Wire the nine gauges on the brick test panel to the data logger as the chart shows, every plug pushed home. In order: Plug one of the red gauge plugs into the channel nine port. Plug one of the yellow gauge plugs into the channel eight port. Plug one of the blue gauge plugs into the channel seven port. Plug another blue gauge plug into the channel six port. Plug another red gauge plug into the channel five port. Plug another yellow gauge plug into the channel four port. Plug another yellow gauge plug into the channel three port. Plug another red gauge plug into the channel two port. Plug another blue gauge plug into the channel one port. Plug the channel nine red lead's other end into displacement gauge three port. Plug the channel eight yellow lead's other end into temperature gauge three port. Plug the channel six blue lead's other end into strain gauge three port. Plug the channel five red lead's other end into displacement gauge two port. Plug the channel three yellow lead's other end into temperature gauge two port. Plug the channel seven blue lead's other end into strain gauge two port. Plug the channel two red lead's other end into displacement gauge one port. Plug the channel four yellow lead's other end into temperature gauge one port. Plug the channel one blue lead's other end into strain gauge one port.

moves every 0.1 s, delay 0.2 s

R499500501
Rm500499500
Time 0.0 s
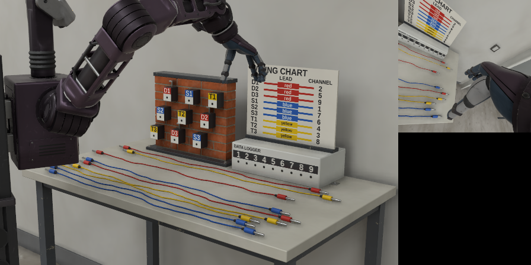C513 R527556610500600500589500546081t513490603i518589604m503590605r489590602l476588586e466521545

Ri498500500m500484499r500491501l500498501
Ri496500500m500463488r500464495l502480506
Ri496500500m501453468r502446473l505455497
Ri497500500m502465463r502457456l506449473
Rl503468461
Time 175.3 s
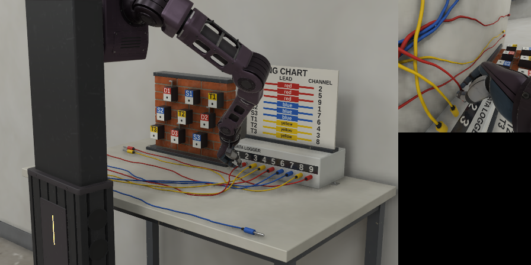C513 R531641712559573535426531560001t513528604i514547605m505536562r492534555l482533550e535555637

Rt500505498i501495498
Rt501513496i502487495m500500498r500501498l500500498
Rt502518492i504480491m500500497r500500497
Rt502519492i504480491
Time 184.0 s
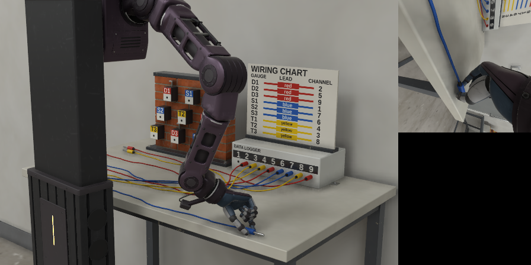C513 R532648589550577459564499577006t513526604i513554605m506536562r492533556l482533550e515550576

Rt500502499i500498499
Rt501507498i501493498m500500499r500500499l500500499
Rt501512496i502489496m500500497r500500497l500500498
Ri502488496
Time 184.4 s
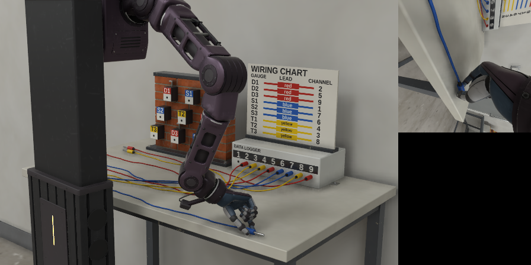C513 R532648589550577459564499577003t512528605i513552605m506536562r492533556l482533550e515550576

Rt501513496i502488496m500500497l501500498
Rm500500497r500500498l501500498
Rr500500498
Rt502512496i502488496m500500497r500500498l500500498
hold
R500499501m500500497r500500498l500500498
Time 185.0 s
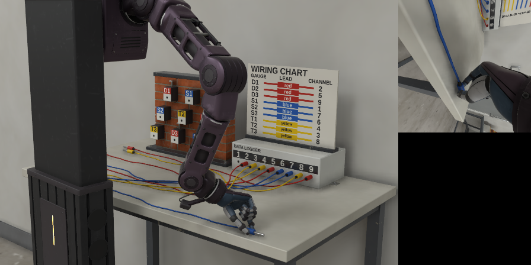C513 R532648589550577459564499577002t512529604i513551605m506537557r492533551l483533547e515550576

R500494502
R499488505499499500500
R498482513498493500500t501513495i502487495m500501499r500501498l500501499
R496479522497486500500
R494478535497481500500
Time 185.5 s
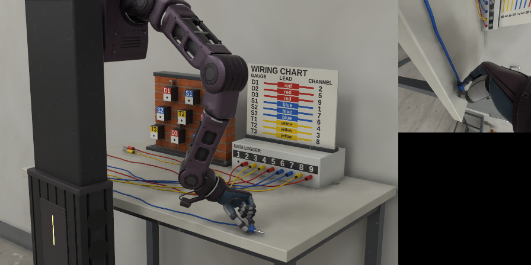C513 R532646590550577459564500577002t513529604i513551605m506537554r492533549l482533545e515548575

R492480546496480500500
R491484558496480500500m500500499r500501499l500501499
R490487564496481500500
R490491569497480500500
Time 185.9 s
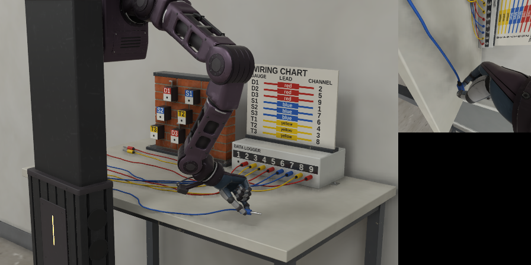C513 R530638601558575468546503589002t512529604i513550605m506538553r492534548l482534544e519543575

R491493568497480500500
R491496569497480500500t502513496r499501500e507517520
R492497569497480500500
R492499570497480500500
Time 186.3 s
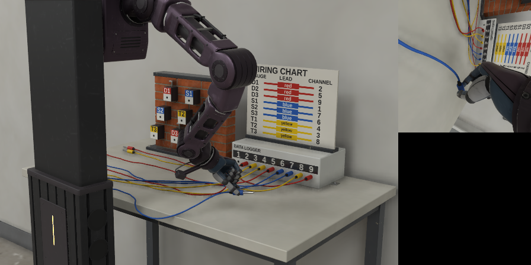C513 R526634627565574480521508597002t512529604i513550605m506538552r492535547l482535543e520547579

R493501569496480500500
R493502569496481500500
R494502569497480500500
R495503569497480501500e511516543
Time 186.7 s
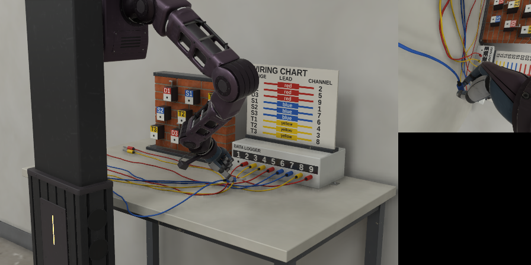C513 R523634653568573494495513599002t513529604i513550605m506538552r491536547l482535543e522555589

R497505568496480501500e513512548
R498506569496480501500e513510553
R499507568497480500500e511506554
R502508561497481500500
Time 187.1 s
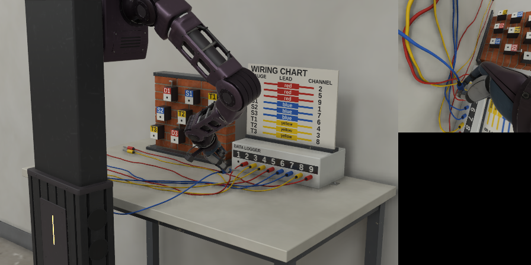C513 R520635680568573508470518594002t513529604i513550605m506538552r491536547l482535543e526562605

R504508554496481500500
R506508543496480501500
R507507534496480501500
R508507524497480501500
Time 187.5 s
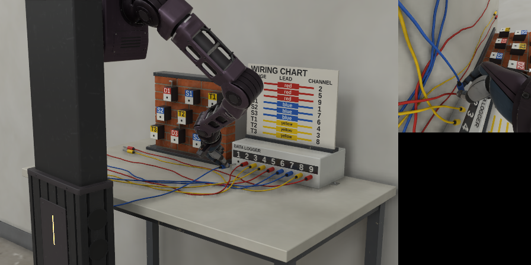C513 R520638704565573522447522582002t513529604i513550605m506538552r491536547l482535543e529564626

R507505516497482500500
R505502508498488500500
hold
R499500500
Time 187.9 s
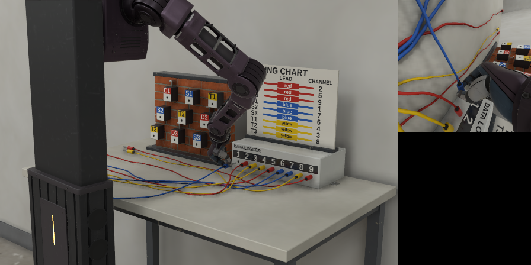C513 R523641715557575535428525565002t513529604i513550605m506538552r491536547l482535543e533558639

hold
hold
hold
hold
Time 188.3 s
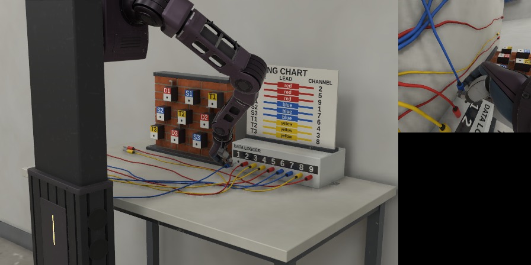C513 R524641716555575537425526561002t513529604i513550605m506538552r491536547l482535543e533557641

R498500499
hold
hold
hold
